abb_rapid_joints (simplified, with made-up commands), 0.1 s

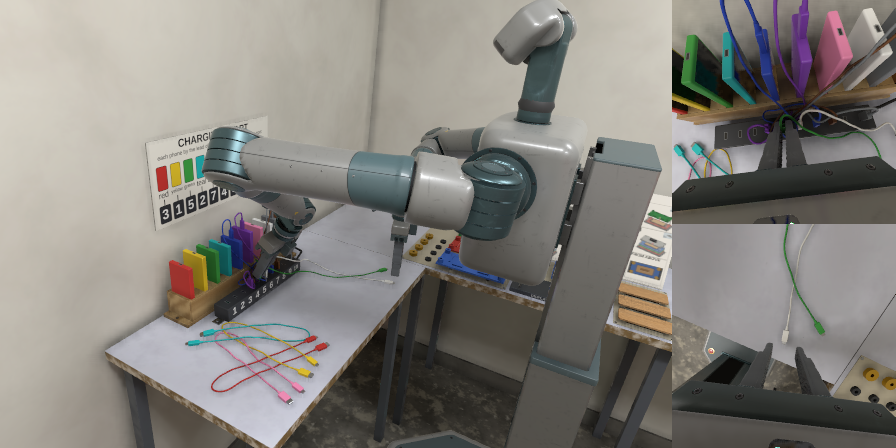R joints 72 45 -104 141 -119 84 82, 358 -186 59, 0 0 -100, 29 -96 0, 42. L joints 95 21 -127 107 -131 58 -74, 657 93 75, 48 0 -87, 0 -100 0, 7. Torso joints 764. Base. Camera -51 961 733, 44 -80 -41, -86 -50 6
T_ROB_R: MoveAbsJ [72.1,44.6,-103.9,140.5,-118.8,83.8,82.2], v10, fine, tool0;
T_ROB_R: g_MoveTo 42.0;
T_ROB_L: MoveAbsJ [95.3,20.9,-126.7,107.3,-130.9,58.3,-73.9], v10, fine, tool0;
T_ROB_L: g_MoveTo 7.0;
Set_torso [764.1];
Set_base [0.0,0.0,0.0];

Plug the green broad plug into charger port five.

T_ROB_R: MoveAbsJ [72.1,44.7,-103.9,140.5,-118.7,83.7,82.1], v10, fine, tool0;
T_ROB_L: MoveAbsJ [94.8,20.8,-126.8,107.2,-131.2,58.4,-73.6], v40, fine, tool0;
T_ROB_L: g_MoveTo 0.0;
